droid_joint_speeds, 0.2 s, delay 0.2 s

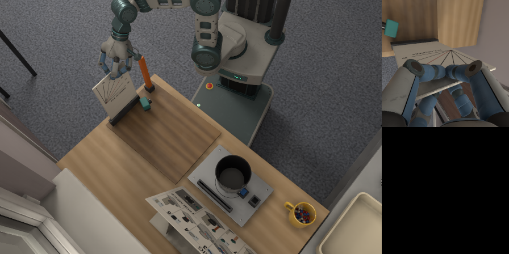R joints 10 61 -8 114 -40 49 24, 481 -295 296, 48 -12 -87, 43 -83 35, 6, tips 0 -12 156, 12 0 157, 0 12 156, -12 0 157. Torso joints 588. Base. Camera 967 345 1405, -34 -23 -91, -46 89 -5

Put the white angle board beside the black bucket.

[-0.01, -0.05, -0.01, -0.10, -0.01, 0.11, 0.00, 1.00, 0.000, 0.000, 0.000, 0.000, 0.000, 0.000, 0.000, 0.000, 0.000, 0.000, 0.000, 0.000, 0.000, 0.000, 0.000, 0.00]
